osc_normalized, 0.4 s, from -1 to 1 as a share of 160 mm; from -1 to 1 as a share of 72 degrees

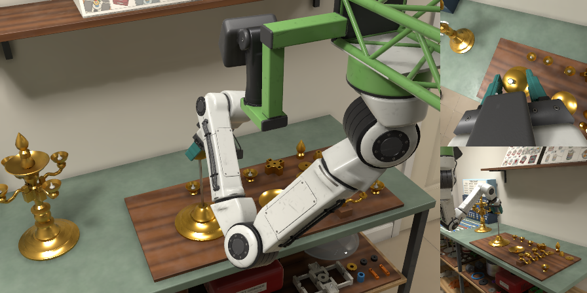R 808 205 272, 53 31 -79, 50 -87 0, 53. Base. Camera -322 543 1035, 79 -28 -54, -36 -93 -4

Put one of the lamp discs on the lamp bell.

[0.001, -0.002, -0.540, 0.000, 0.000, 0.000, 0.09, 0.000, 0.000, 0.000]
